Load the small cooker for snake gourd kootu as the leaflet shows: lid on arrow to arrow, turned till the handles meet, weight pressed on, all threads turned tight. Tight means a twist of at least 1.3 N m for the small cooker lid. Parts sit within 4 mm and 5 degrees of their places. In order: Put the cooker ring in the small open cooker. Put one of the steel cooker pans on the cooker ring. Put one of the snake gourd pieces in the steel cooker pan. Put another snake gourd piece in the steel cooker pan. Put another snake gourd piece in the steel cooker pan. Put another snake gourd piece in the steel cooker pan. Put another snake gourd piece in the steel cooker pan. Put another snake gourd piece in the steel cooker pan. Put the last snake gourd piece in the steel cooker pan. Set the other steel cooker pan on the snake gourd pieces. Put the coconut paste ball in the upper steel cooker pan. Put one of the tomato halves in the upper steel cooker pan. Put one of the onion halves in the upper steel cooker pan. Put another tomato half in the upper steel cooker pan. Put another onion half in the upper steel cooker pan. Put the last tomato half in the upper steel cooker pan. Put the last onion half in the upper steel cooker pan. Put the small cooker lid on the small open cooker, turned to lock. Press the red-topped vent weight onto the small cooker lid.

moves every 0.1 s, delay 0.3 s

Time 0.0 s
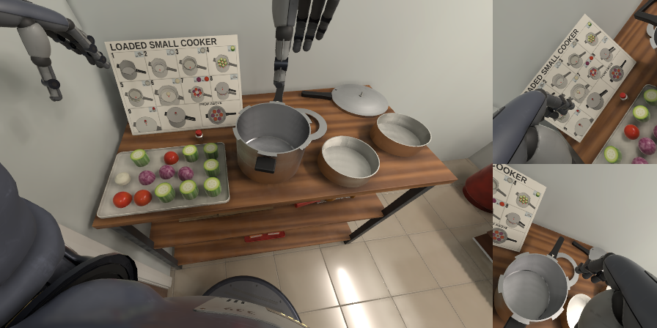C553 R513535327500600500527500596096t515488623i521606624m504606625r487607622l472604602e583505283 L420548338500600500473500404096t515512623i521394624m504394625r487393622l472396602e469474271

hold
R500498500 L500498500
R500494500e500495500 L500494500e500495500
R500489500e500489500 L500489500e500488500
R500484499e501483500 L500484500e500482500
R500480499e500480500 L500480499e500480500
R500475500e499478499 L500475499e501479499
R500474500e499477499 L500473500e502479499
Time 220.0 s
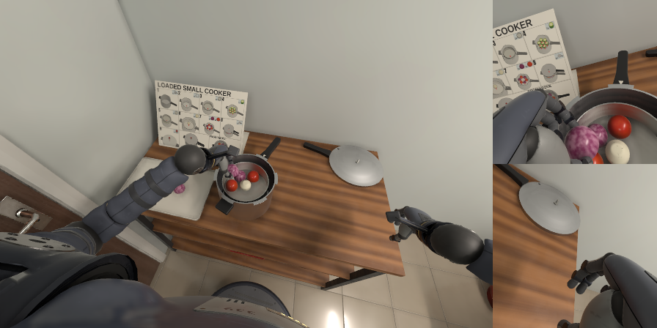C553 R610648300500600499552501586042t514518624i524575626m507576625r490540566l479539559e633565214 L490635347534594498495500400025t515483624i515430625m506456566r490458558l478459553e408616285

L523499497500504500500
L513499498500503500500
L506500499
L501500500500500499500
hold
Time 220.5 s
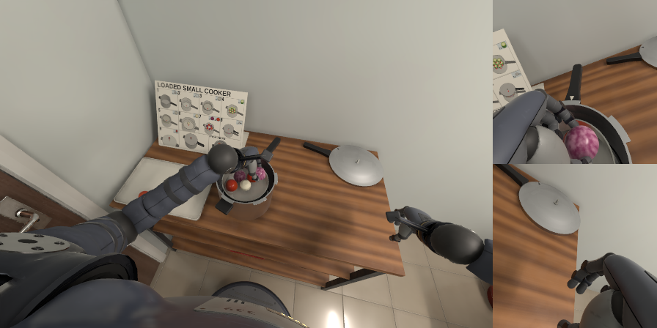C553 R610648300500600499552501586042t514518624i524575626m507576625r490540566l479539559e633565214 L508635345533594494483500401025t515483624i515430625m506456566r490458559l478460553e419619290

hold
L499505500502500500500
L499512500503499500500
L500522500t501494500i500505499
L500530500502499499500
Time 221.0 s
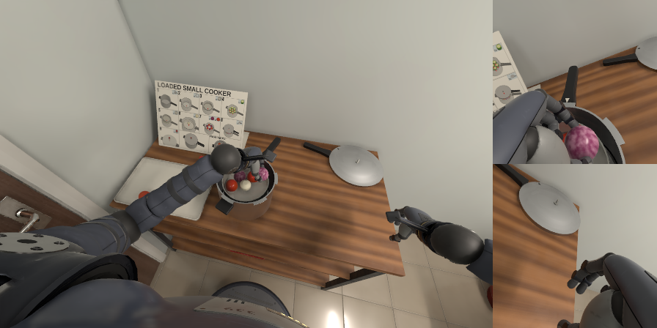C553 R610648300500600499552501586042t514518624i524575626m507576625r490540566l479539559e634565214 L510635344534594494482500402025t515483624i515430625m506456566r490458559l478460553e421619290

L500533500
L499532500501500500500
L500526500
L500519500
L500513500e499500498
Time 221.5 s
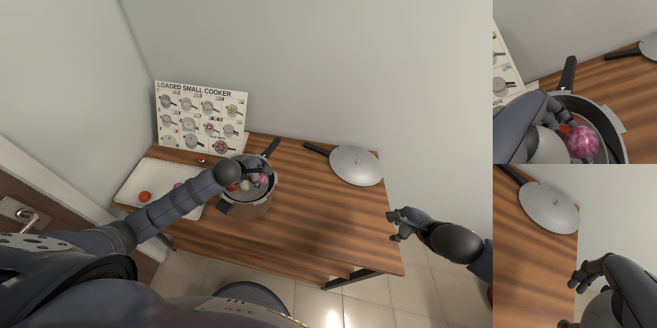C553 R610648300500600499552501586042t514518624i524575626m507576625r490540566l479539559e634565214 L510649345534594498483504402025t515483624i515429625m506456566r490458559l478460553e419622283

L500509499t500496499i500504499
Lt500499500i500501500
L500501500t500501500i500499500
Lt500502500i500498500
Lt500504500i500497500
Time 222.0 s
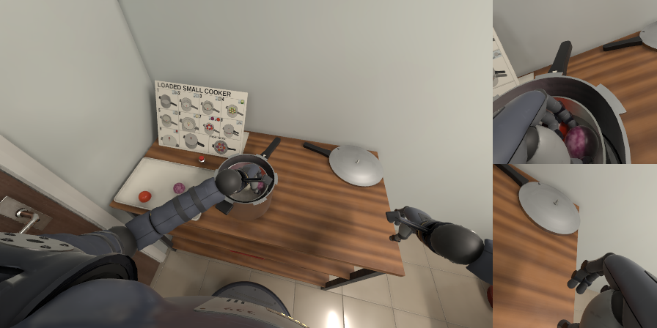C553 R610648300500600499552501586042t514518624i524575626m507576625r490540566l479539559e634565214 L510658345534594498483504402025t515483624i515429625m506456566r490458559l478460553e419623281

Lt500504500i500496500
Lt500504500i500497500
Lt500503500
hold
Lt500502500
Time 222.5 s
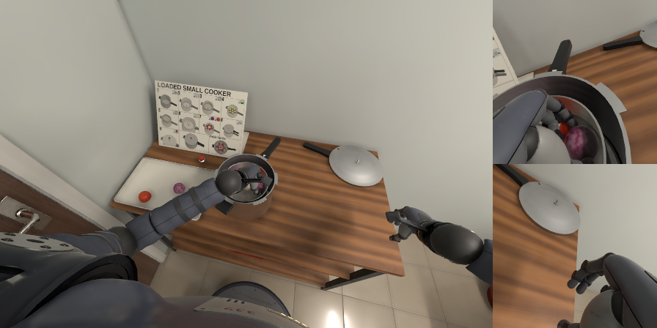C553 R610648300500600499552501586042t514518624i524575626m507576625r490540566l479539559e633565214 L510658345534594498483504402030t516486624i515426625m506456566r490458559l478460553e419623281

hold
hold
L500494499
L500485500
L500471501t499497500i500498500m500501503r500500502l500500502
L499459500t500496500m500501505r500501505
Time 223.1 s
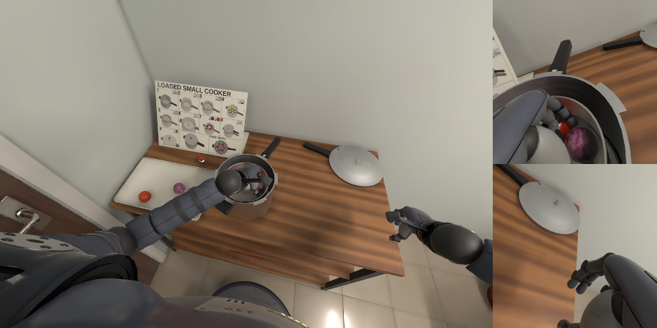C553 R610648300500600499552501586042t514518624i524575626m507576625r490540566l479539559e634565214 L510658345534594498483504402034t516489624i514424625m506456566r490458559l478460553e419623281

L495451500500498500500m500500506
L489450500500496500500t500503500i501494500r500502503l500500502e497491516
L475460499499491500500m500500503r500500502
L460475499499486500500r500500502
L452493498499483500500l501500502
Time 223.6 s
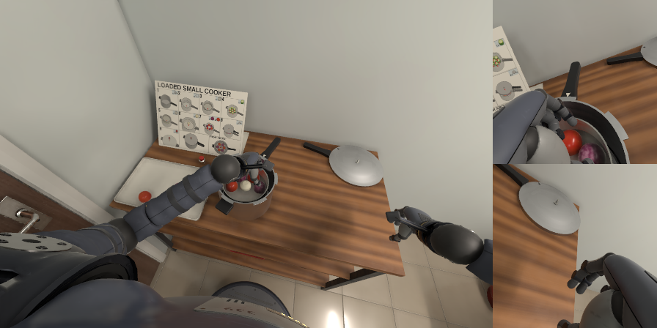C553 R610648300500600499552501586042t514518624i524575626m507576625r490540566l479539559e633565214 L509638345535594499485505401031t515486624i515422625m506456572r490459564l478460555e419621286

L449506498499482500500
L448513498499482500500
L449514499500482501500e469494472
L450514499500482501500l500501501e472492474
L450514499499482500500e475492473
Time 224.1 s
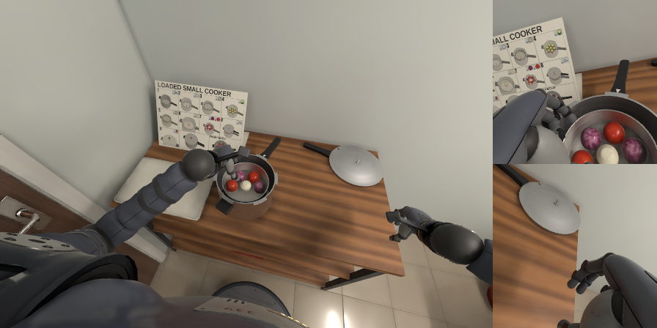C553 R610648300500600499552501586042t514518624i524575626m507576625r490540566l479539559e634565214 L486631345534594507513503401038t515490624i515417625m506457574r490459566l479460558e409618281

L449515499499481500500e478491472
L449514498500481500500
L449514498500482501500
L450515499499482500500
L450514499499481500500e489493478
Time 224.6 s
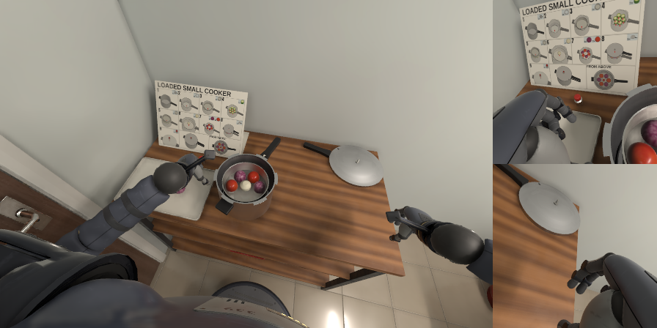C553 R610648300500600499552501586042t514518624i524575626m507576625r490540566l479539559e634565214 L458639344530594518545502411038t515490624i515417625m506457574r490459566l478461559e394614266

L450514499500481500500e490493480
L449514499500482501500
L450514499499482500500
L450514498499481500500
L450514498500481500500e500498488
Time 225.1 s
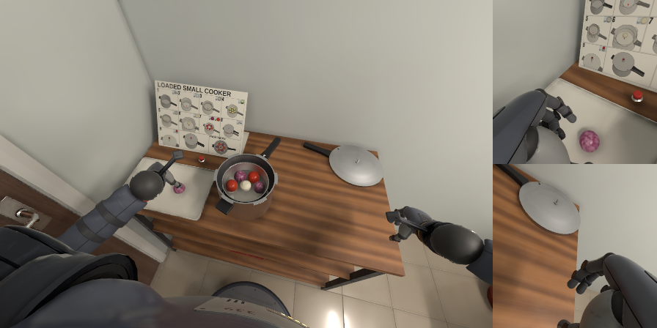C553 R610648299500600499552501586042t514518624i524575626m507576625r490540566l479539559e634565214 L428647344522594527575501434038t515490624i515417625m506457574r490459566l478461559e386609251

L451513499500482500500e499498491
L454514500500483500500e501501494
L464516499500486500500
L474517499500491500500
L486515500500495501500
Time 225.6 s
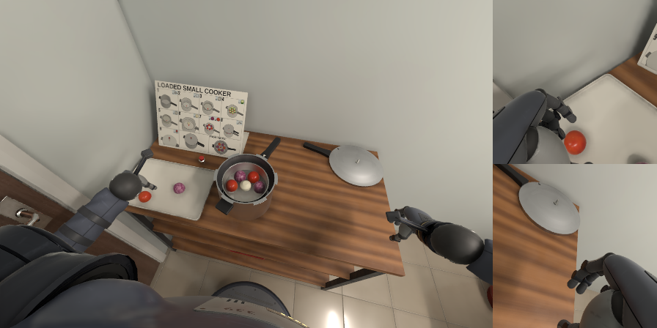C553 R610648300500600499552501586042t514518624i524575626m507576625r490540566l479539559e634565214 L401654344513594532593500463038t515490624i515417625m506457574r490459566l478461559e386608245

L496511500
L501506500
hold
hold
hold
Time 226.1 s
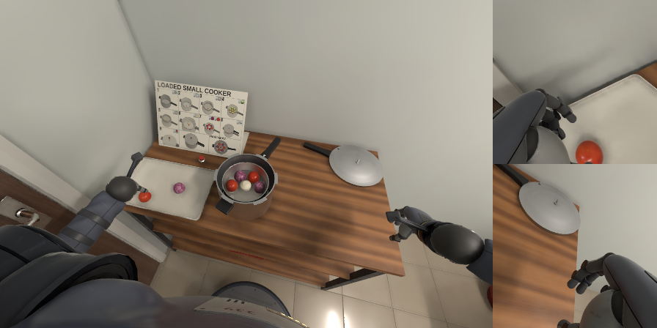C553 R610648300500600499552501586042t514518624i524575626m507576625r490540566l479539559e634565214 L394661344510594533596500471038t515490624i515417625m506457574r490459566l478461559e388610244

L500504500
L500510500
L500519500
L500525500500500499500e506505502
L500526500e506505502
L500521500e506505502
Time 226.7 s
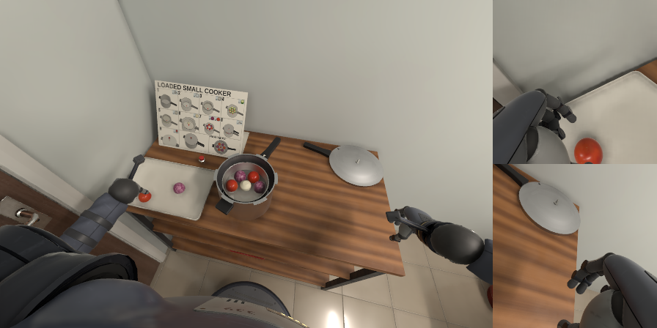C553 R610648300500600499552501586042t514518624i524575626m507576625r490540566l479539559e634565214 L393664344509594533596501471038t515490624i515417625m506457574r490459566l478461559e389611244

L500515499
L500509500
L500505500
hold
L500500500
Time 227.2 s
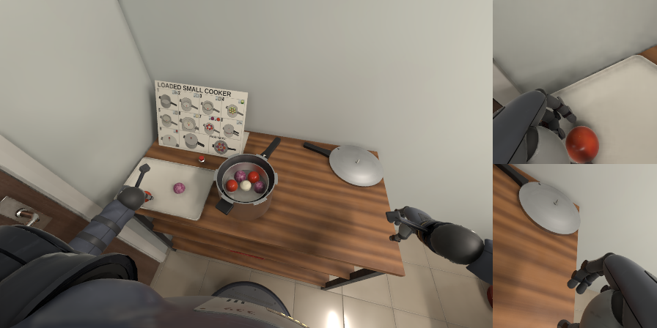C553 R610648299500600499552501586042t514518624i524575626m507576625r490540566l479539559e634565214 L393675344510594533596500471038t515490624i515417625m506457574r490459566l478461559e392614244

Lt500496500i500504500
Lt500495500i500505500
Li500505500
Lt500496500i500505500
Lt500496500i500505500
Li500505500
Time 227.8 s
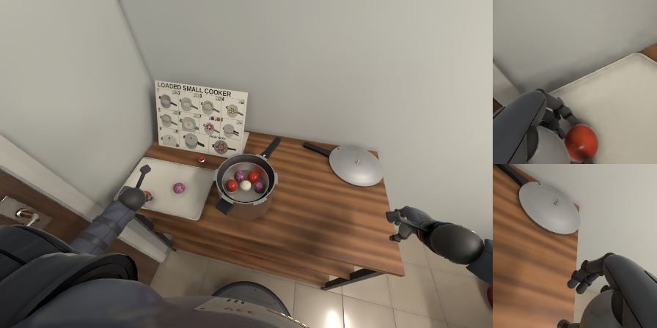C553 R610648300500600499552501586042t514518624i524575626m507576625r490540566l479539559e634565214 L394676344510594533596500471033t515487624i515421625m506457574r490459566l478461559e392614244

Lt500496500i500504500
Lt500496500i500504500
Lt500498500i500502500
Lt500494499i500506499m500500499r500500499l501500499
Lt501490498i501510498m500500497r500500497l501500497
Lt500489498i501511498
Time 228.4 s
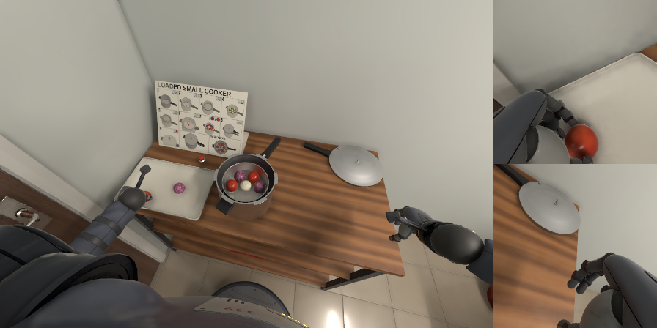C553 R610648300500600499552501586042t514518624i524575626m507576625r490540566l479539559e634565214 L393676344510594533596500471025t515482625i515427626m506457574r490459566l478461559e392614244

Lt500488498i501512498m500500497r500500497
Lm500500497r500500497l501499498
Lm500500497l501499498
Lm500500497r500500497l500500498
Lm500500497r500500497l500500498
hold
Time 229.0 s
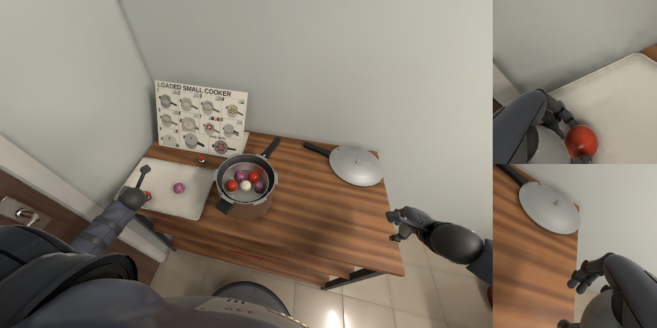C553 R610648300500600499552501586042t514518624i524575626m507576625r490540566l479539559e634565214 L393676344510594533596500471022t515480624i515429625m506457569r490460562l479460555e392614244

Lm500500497r500499497l500499498
L500499500
L500494500
L501486500m500499498r499499499l500499499
L505476499500503500500
L510469499500507500500e485487498
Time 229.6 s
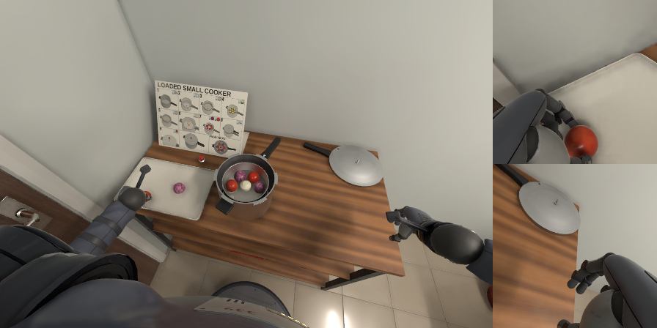C553 R610648300500600499552501586042t514518624i524575626m507576625r490540566l479539559e634565214 L394676344510594533596500471022t515480624i515429625m506457564r490459557l479459552e392614244

L517474498499512500500m500499500r500499499
L523482498500516500500
L526487498500518500500
L527488498500519500500
L527488498500519500500e486484502
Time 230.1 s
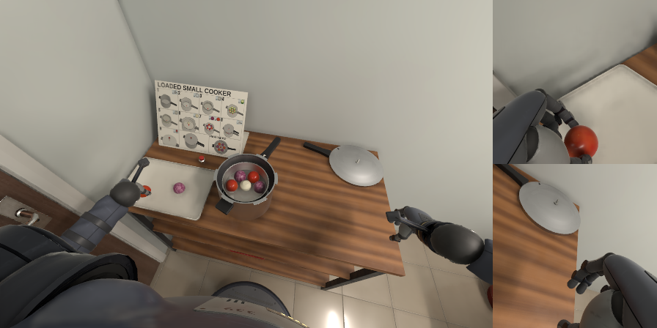C553 R610648300500600499552501586042t514518624i524575626m507576625r490540566l479539559e634565214 L399663343514594531591500459023t515480624i515429625m506455563r490458556l478458551e387609243

L527488498500518500500e486483504
L527487499500518499500e487484506
L527488498500518499500e487485507
L527488498500518500500
L527487498500519500500
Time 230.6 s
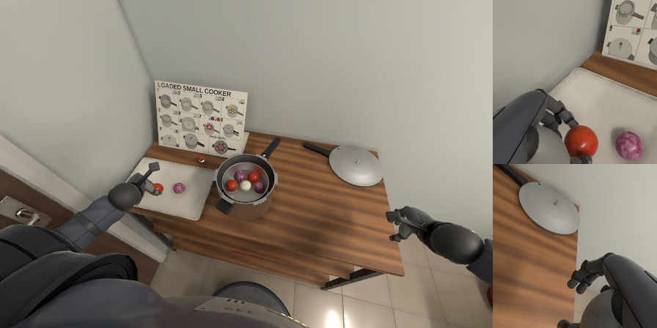C553 R610648300500600499552501586042t514518624i524575626m507576625r490540566l479539559e634565214 L414657342524594524572500431023t515480624i515429625m506455563r490457556l478458551e380602243

L526487499500519499500
L526488498500518499500
L527487498500518500500
L527487499500518500500e491482521
L527487499500518500500e492481523
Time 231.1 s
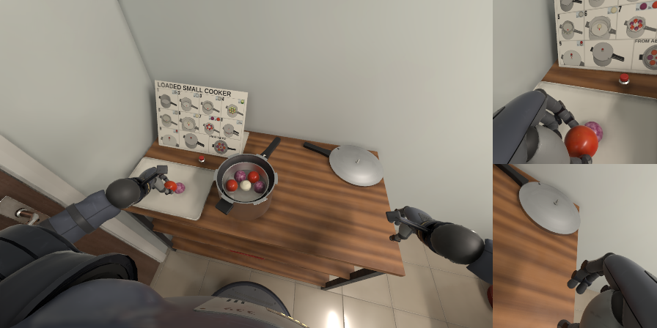C553 R610648300500600499552501586042t514518624i524575626m507576625r490540566l479539559e634565214 L431650340531594514541500409023t515480624i515429625m506455563r490457556l478458551e373592250

L527487499500518500500
L527488499500518499500
L527488499500519499500
L527487498500519500500
L527487498500518500500
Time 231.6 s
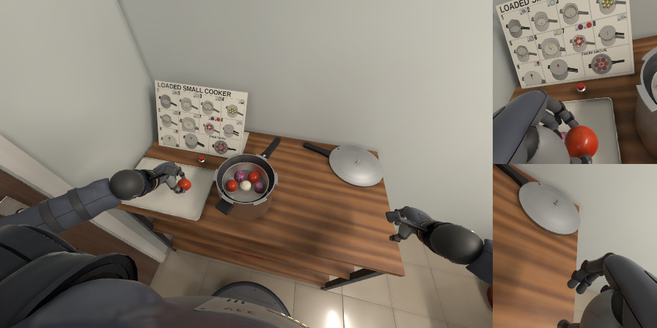C553 R610648300500600499552501586042t514518624i524575626m507576625r490540566l479539559e634565214 L445643339534594503508500400023t515480624i515429625m506455563r490457556l478458551e370584262

L528487499500518499500
L528487499500518499500
L528487498500518500500
L528488498500518500500
L528488499500518499500
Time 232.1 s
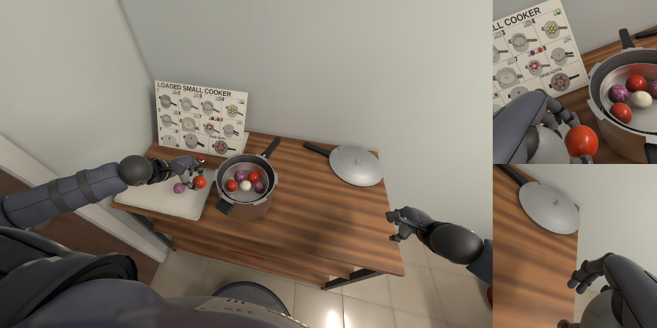C553 R610648300500600499552501586042t514518624i524575626m507576625r490540566l479539559e634565214 L459637338533594492477500403023t515480624i515429625m506455563r490457556l478458551e370581271

L527487499500518499500
L528487498500519500500
L528487498500519500500
L528487498500518500500
L528488498500518500500
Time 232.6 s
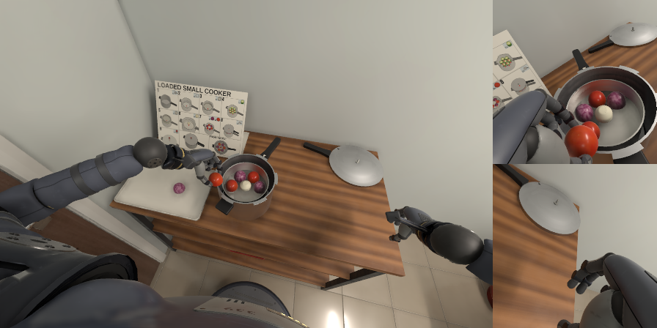C553 R610648300500600499552501586042t514518624i524575626m507576625r490540566l479539559e634565214 L474630336529594481446500416023t515480624i515429625m506455563r490457556l478458551e377587282

L528488498500518499500
L528487499500518499500
L528488499500518500500
L528491498500518500500
L526505498500516500500
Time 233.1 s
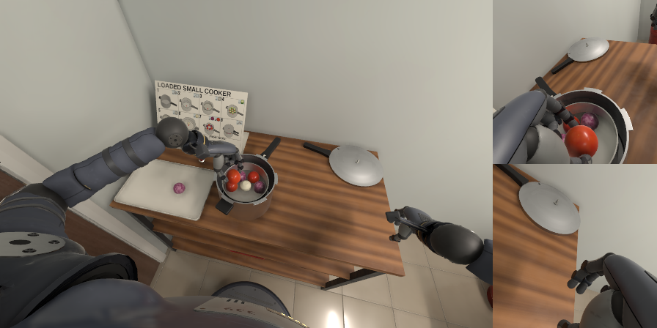C553 R610648300500600499552501586042t514518624i524575626m507576625r490540566l479539559e634565214 L489624335521594473421500439023t515480624i515429625m506455563r490457556l478458551e389594294

L522520498500514500500
L514528498500509500500
L505528499
L500522500
L499514500
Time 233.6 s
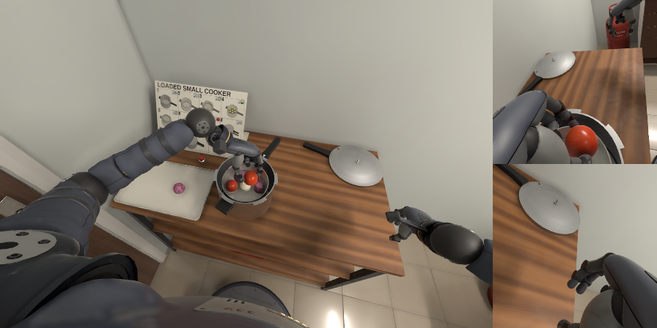C553 R610648299500600499552501586042t514518624i524575626m507576625r490540566l479539559e633565214 L502627334512594467406500466023t515480624i515429625m506455563r490457556l478458551e404598305

L500507500
hold
hold
hold
L500504500
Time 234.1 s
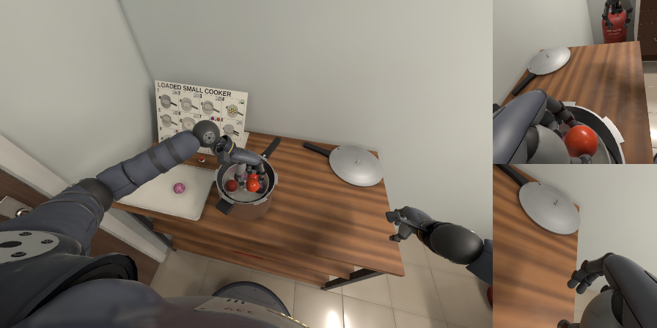C553 R610648300500600499552501586042t514518624i524575626m507576625r490540566l479539559e634565214 L503635334511594468406500467023t515480624i515429625m506455563r490457556l478458551e406602303

L501511500500501500500
L501522499
L501530500
L501533500
L500532500
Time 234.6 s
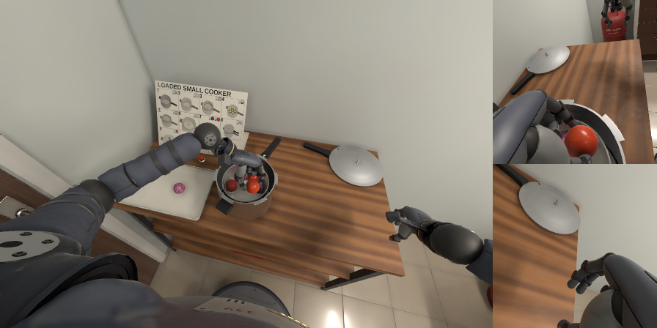C553 R610648300500600499552501586042t514518624i524575626m507576625r490540566l479539559e634565214 L503640334511594467405500467023t515480624i515429625m506455563r490457556l478458551e407604302

L500526500
L500519500
L500513500
L500509500t501491499i501508498
L500505500t500497500i500503500
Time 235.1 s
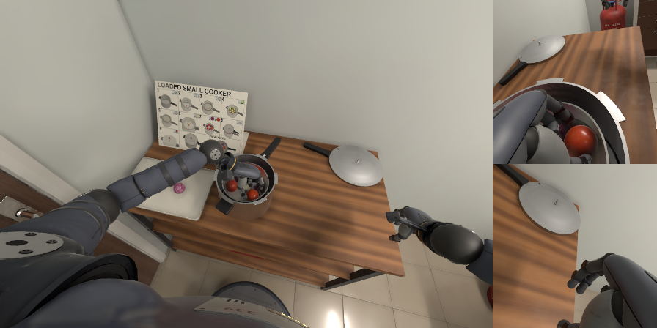C553 R610648299500600499552501586042t514518624i524575626m507576625r490540566l479539559e634565214 L503655334511594467405500467023t515480624i515429625m506455563r490457556l478458551e409608298

Lt500501500i500499500
Lt500502500i500498500
Lt500503500i500497500
Lt500504500i500496500
hold
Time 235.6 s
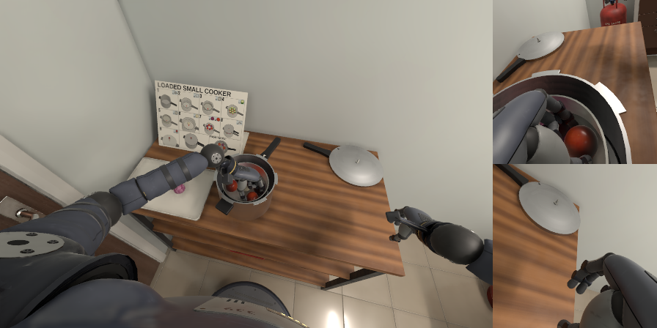C553 R610648300500600499552501586042t514518624i524575626m507576625r490540566l479539559e634565214 L503658334511594467406500467026t515482624i515427625m506455563r490457556l478458551e410609298

Lt500501500i500497500m500501505r500502503l501502502
Li500498500m500502507r500502506l501502506
Lm500502508r500502506
Lm500500506r500500503l500501503
Lm500500504r500500502l500500502
Lr500500502l500500502
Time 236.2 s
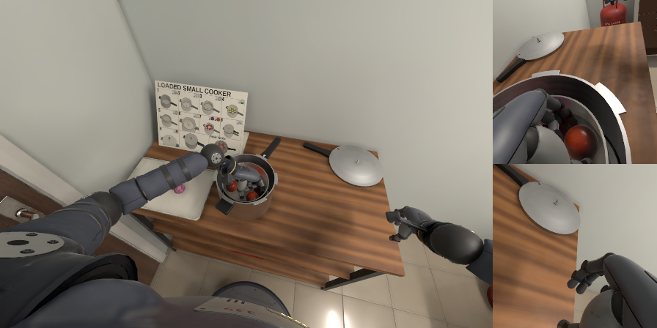C553 R610648300500600499552501586042t514518624i524575626m507576625r490540566l479539559e634565214 L503658334511594468405500467030t515485624i515423625m506456567r490459559l479460553e410609298

hold
Lm500500501r500500502l500500502
L500499500r500500502
L500494500
L500486500
L499473500
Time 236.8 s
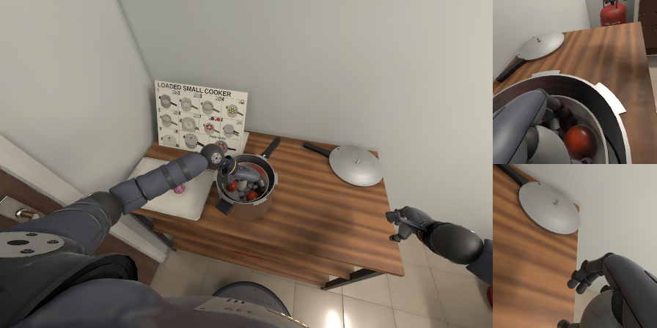C553 R610648300500600499552501586042t514518624i524575626m507576625r490540566l479539559e634565214 L503658334511594468405500467030t515485624i515422625m506457574r490460565l478461559e410609298

L497462500t500504500i500496500
L487459503501503500500t500505500i500494500
L475464506502507500500i500495500
L462477510502511501500
L453492513502513501500
